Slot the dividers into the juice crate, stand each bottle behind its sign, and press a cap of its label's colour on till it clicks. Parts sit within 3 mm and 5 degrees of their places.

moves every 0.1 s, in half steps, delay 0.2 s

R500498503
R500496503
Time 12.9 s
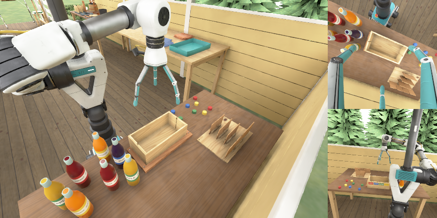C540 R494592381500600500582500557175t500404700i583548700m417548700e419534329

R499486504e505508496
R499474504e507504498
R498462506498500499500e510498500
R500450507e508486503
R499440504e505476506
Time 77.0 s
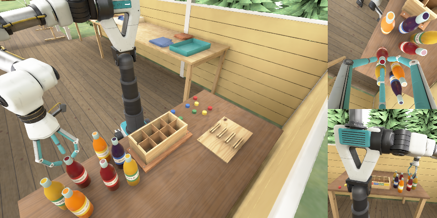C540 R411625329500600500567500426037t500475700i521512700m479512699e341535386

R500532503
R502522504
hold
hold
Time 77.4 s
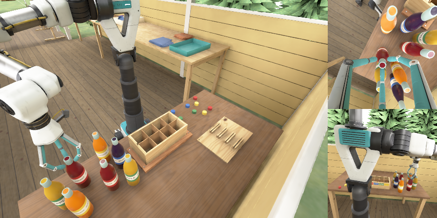C540 R411631328500600500567500426037t500475700i521512700m479512699e342535385

R500498503
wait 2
Rt500506500i495497500m505498500
Rt500512500i490494500m510495500
Rt500504499i495497499m504498499
Rt500509497i488493496m512493496
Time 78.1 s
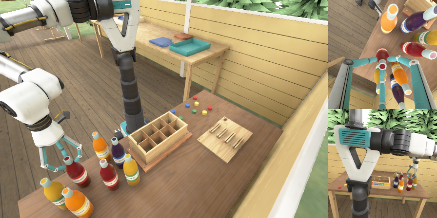C540 R411632328500600500567500426030t500479700i519511700m481511699e342535385

Rt500505499i494497498m505497499
Rt500512497i486492495m513492496
Rt500517495i478487491m521488492
Rt500517494i476486490m522486490
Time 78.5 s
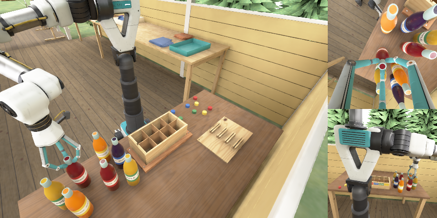C540 R412632328500600500567500426019t500485699i514508699m486509699e343535385

R500484503i477486490
R499462504
R504430505
R508396509m522487490
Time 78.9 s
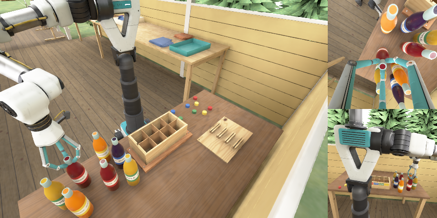C540 R411631329500600501567500426017t500486699i513508699m486508699e342535386

R515370516
R523360522
R534360532
R543364539
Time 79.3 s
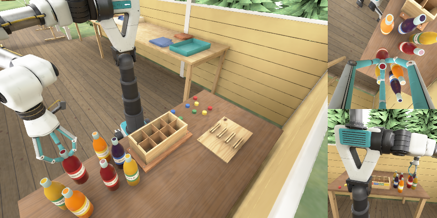C540 R413616330500600500567500426017t500486699i513508699m486508699e340531387

R553372546
R560378554e521472481
R568388562
R576398568
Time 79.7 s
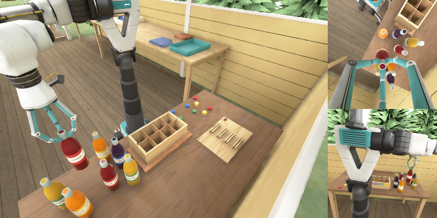C540 R420595335500600500567500426017t500486699i513508699m486508699e343528385

R586412575
R591426582
R598444587
R601460589
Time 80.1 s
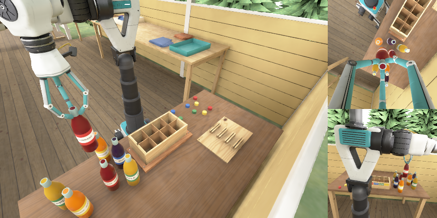C540 R432579346500600500567500426017t500486699i513508699m486508699e350524379

R604480591500500500500i477488490m523488490
R606494592e580494465
R605508594e581498468
R605518594e587502469
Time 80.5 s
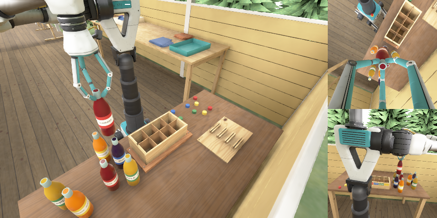C540 R449574360500600500567500426017t500486699i513508699m487509699e364523373

R603528593e590510472
R603536590e593512474
R601540589
R599544588
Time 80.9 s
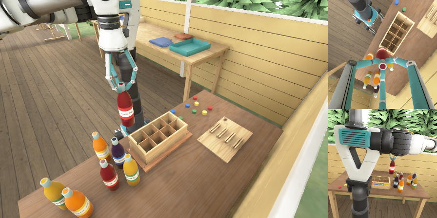C540 R466578375500600500567500426017t500486699i513508699m487509699e380523367

R598546589
R598550587
R598552587
R596552585
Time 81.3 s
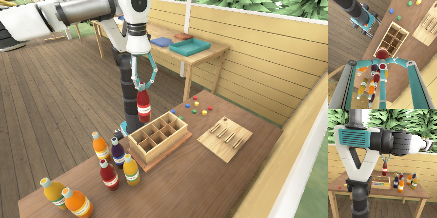C540 R483586389500600500567500426017t500486699i513508699m487509699e399527365

R595554584
R591554582
R578552572
R560546557
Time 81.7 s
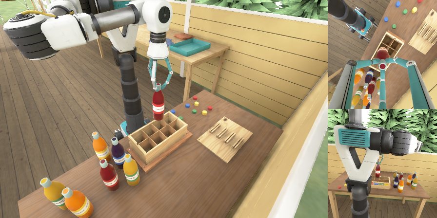C540 R499596402500600500567500426017t500486699i513508699m487509699e418533367

R539532538
hold
hold
hold
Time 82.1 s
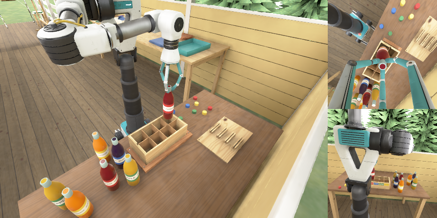C540 R509604411500600500567500426017t500486699i513508699m487509699e428538370

R500496503
hold
hold
Ri476489490m522486490
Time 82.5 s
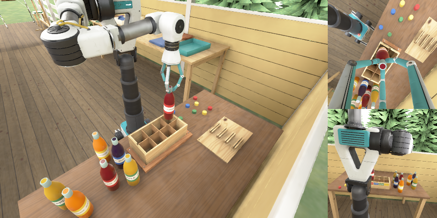C540 R509604411500600500567500426017t500486699i513508699m487509699e428538370

R500496503
R502500501
R502514501
R500538503m523487490e496516502
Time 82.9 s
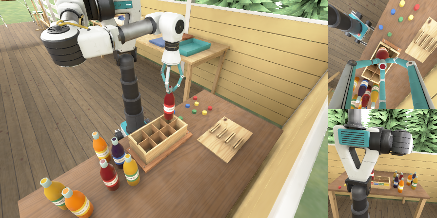C540 R509604411500600500567500426017t500486699i513509699m486508699e428538370

R500562503
R499582504
R500586503
R499582504
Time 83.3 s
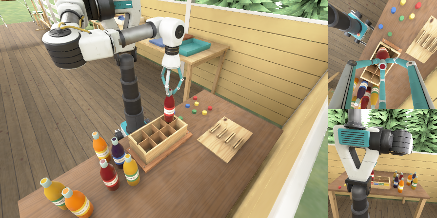C540 R509610411500600500567500426017t500486699i513509699m486508699e427541370

R500568503
R499552504
R499534504i477488491m524488490
R500516503
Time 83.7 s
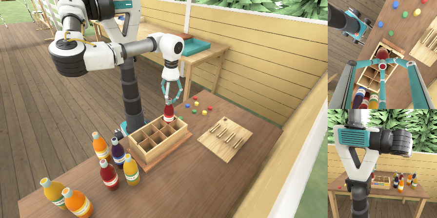C540 R509626411500600500567500426017t500486699i513509699m486509699e427550372

hold
hold
hold
hold
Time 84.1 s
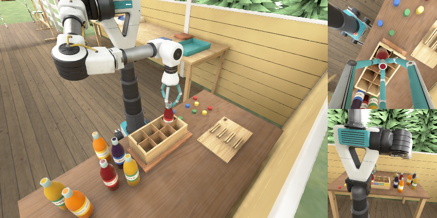C540 R509630411500600500567500426017t500486699i513509700m487509699e426551373

R500498503t500508498i488494496m512493496
Rt500501500i500500501m500500501
R500498503t500499500i501500500m499500500
Rt500498500i501501500m499501500
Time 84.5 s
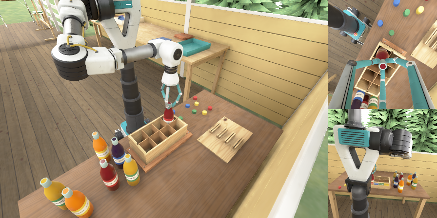C540 R509630411500600500567500426018t500486699i514509700m486509699e426551373

R500500503t500498499i501501499m499501499
Rt500498499i502501499m499501499
Rt500492500i506503500m494503500
Rt500491501m494503500
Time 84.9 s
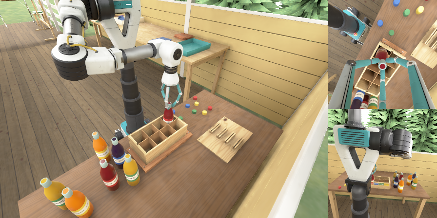C540 R509630411500600500567500426024t500483699i515510700m484511699e426551373

Rt500494501i504502500m496501500
Rt500499501
Rt500501500
hold
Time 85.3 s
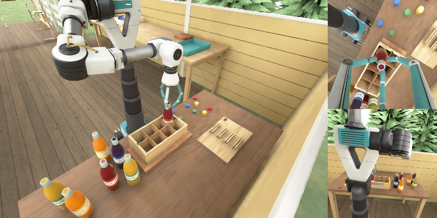C540 R509630411500600500567500426037t500475700i521513700m478513699e426551373

hold
R500494503
R500480503
R500458503
R499444502e497466490
R496440499
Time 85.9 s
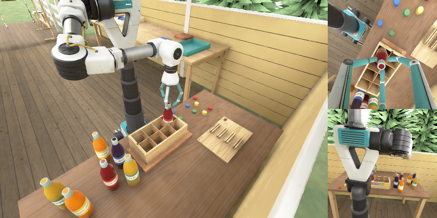C540 R509627411500600500567500426037t500475699i521513700m478513699e426550372

R483448485
R463466466
R438480442
R416486421
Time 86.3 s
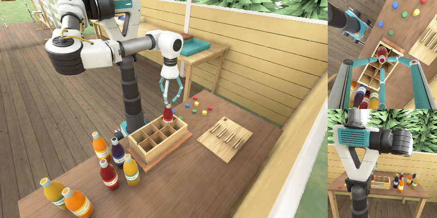C540 R507619409500600500567500426037t500475699i521513700m478513699e423545370

R404488407
R399490404e371478487
R399490401e373474494
R399492401e373474501
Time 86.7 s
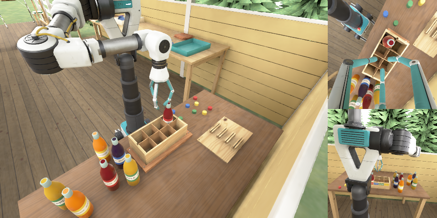C540 R492617394501600500567499426037t500475699i521513700m478513699e404543367

R399494401
R398496403
R399498401
R397502400
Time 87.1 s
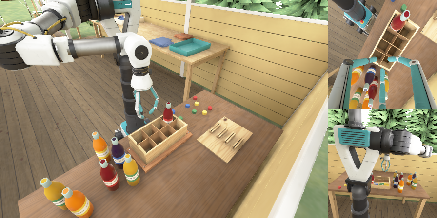C540 R476617377501600500567500426037t500475699i521513700m478513699e384539368

R399508404
R403516406
R415522420e432492525
R435526437e451494519
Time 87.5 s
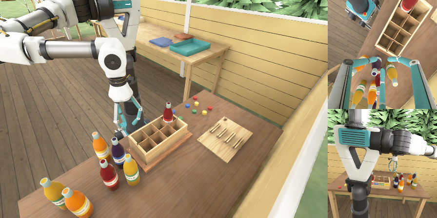C540 R459618361501600500567500426037t500475699i521513700m478513699e368537372

R458522462
hold
R492504494
hold
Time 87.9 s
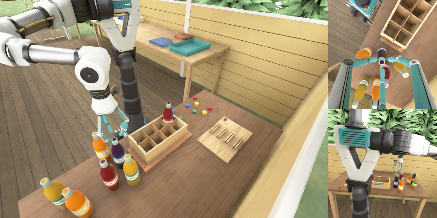C540 R450622352500600500567500426037t500475699i521513700m478513699e362536374

hold
hold
R502510504
R502524504
R502534504
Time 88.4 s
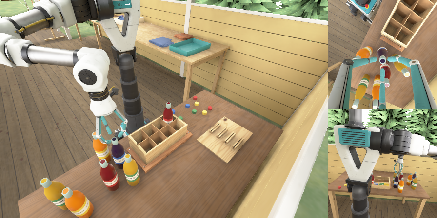C540 R450623351500600500567500426037t500475699i521513700m478513699e361537374

R502538504
R502536504
R500532503
R500522503
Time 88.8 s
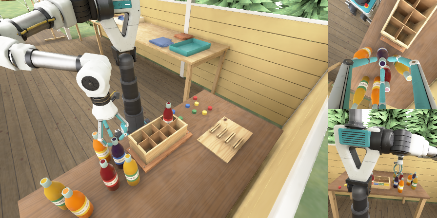C540 R450629352500600500567500426037t500475699i521513700m478513699e363539374

hold
hold
hold
hold
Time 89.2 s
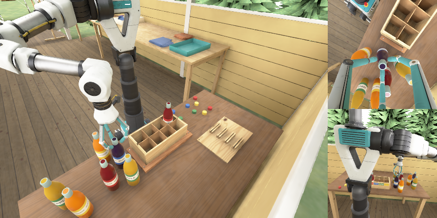C540 R450632352500600500567500426037t500475699i521513700m478513699e363540374

Rt500505500i495497500m504497500
Rt500511500i491494500m509495500
R500496503t500501500i499499500m501499500
Rt500506499i492495498m508496498
Rt500512496i485491494m515491494
Rt500519494i477487491m523487492
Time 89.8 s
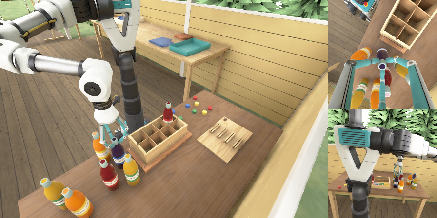C540 R450632352500600500567500426025t500481699i516510699m483510699e363540374

Rt500517494i478487491m522487491
hold
R500484503t500515495
R500462503i479488491
R505428506
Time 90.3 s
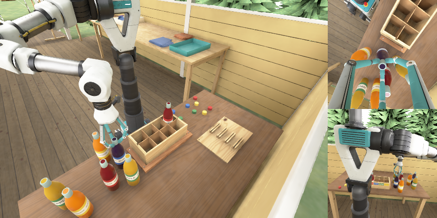C540 R450632352500600500567500426017t500485698i513507699m486508699e363540374

R512394514
R524372528e506456492
R536366542e519454487
R552376558e533456482
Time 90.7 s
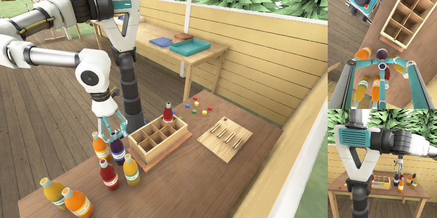C540 R451618353500600500567499426017t500485698i513507699m486508699e362536374

R567392571
R579412585
R587432594
R593450600
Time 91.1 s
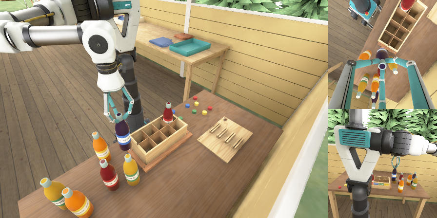C540 R461600363500600499567499426017t500485698i513507699m486508699e370530370

R596466603
R598482604
R599498605m522489491e611504487
R596516603e608506492
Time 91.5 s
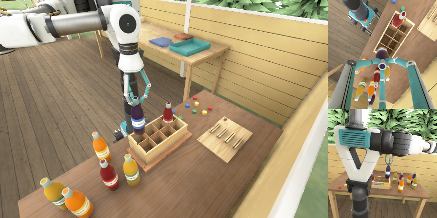C540 R477594379500600499567500426017t500485698i513507699m486508699e387528366

R591532599
R577540584
R557542564
R535532540
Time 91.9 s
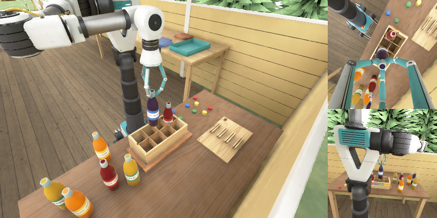C540 R490598393500600500567500426017t500485698i513507699m486508699e402529365

R516518522
hold
hold
hold
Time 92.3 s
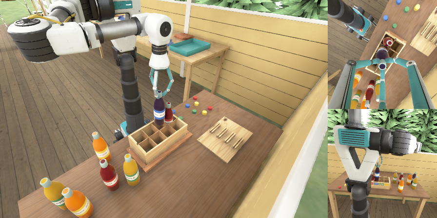C540 R496604400500600500567500426017t500485698i513507699m486508699e411534366

hold
R502500504i478489491m522488491
R503506502
R505528504
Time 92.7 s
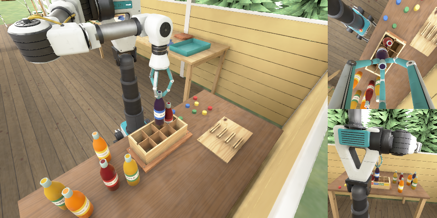C540 R497604400500600500567500426017t500485698i513507699m486508699e411534366

R503550502
R500572503
R500586503
R500584503
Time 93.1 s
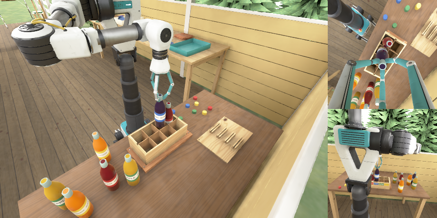C540 R497610400500600500567500426017t500485698i513508699m486508699e412536366

R499576504
R499560504
R499544504e496520505
R500526503
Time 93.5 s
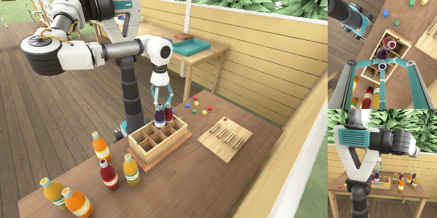C540 R497626400500600500567500426017t500485698i513508699m486508699e411546368

hold
hold
hold
hold
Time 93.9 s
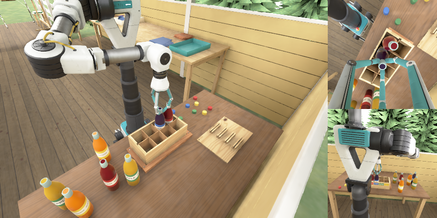C540 R497630400500600500567500426017t500485698i513508699m486508699e411547368

R500498503t500507498i489494496m512494496
Rt500500501i500500501m500500501
Rt500499500i501500500m499500500
Rt500499500i501501500m499501500
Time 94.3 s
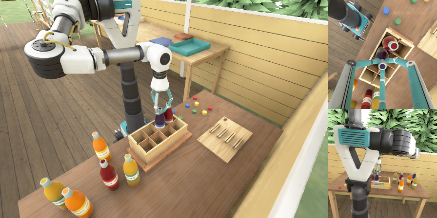C540 R497630400500600500567500426019t500484699i513508699m485509699e411547368

R500500503t500499499i501501499m499501499
Rt500498499i502502499m498502499
Rt500493500i506503500m495503500
Rt500492501i506503501
Rt500494501
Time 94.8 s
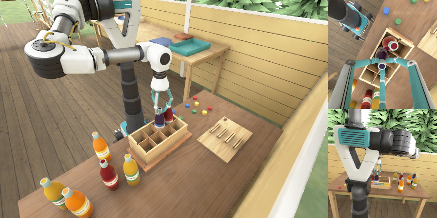C540 R497630400500600500567500426026t500480699i516510699m483510698e412548369

Rt500499500
Rt500501500m499500501
Ri501500500
hold
R500494503
R500480503
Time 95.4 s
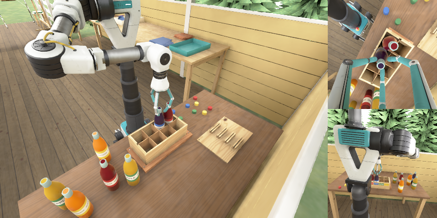C540 R497630400500600500567500426037t500475699i521512700m479512700e412548369

R500458503
R499444502
R498440496
R489454477
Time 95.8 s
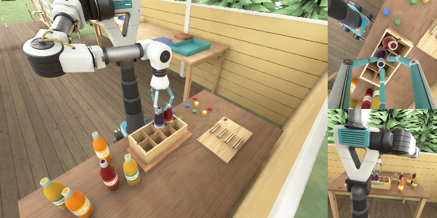C540 R497625399500600500567500426037t500475699i521512700m479512700e411545368

R476474448
R461492417
R452502390e422482495
R445504375e422484498
